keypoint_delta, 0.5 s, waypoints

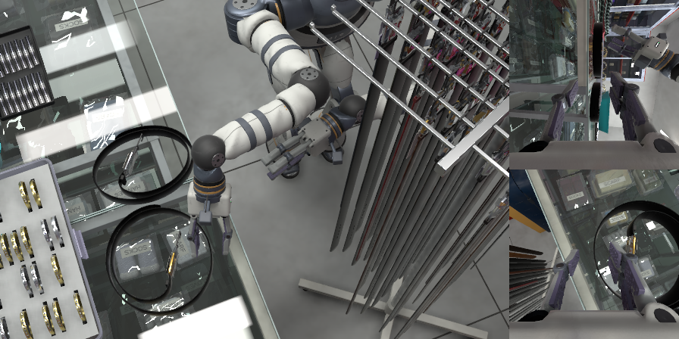R -114 1476 491, -3 85 -53, -100 0 7, 50. L 22 1528 692, -80 11 -59, -9 -99 -6, 54. Camera 1559, -1 91 41, 100 1 0

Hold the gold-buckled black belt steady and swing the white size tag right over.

R500541486495500501504500500 L500500500
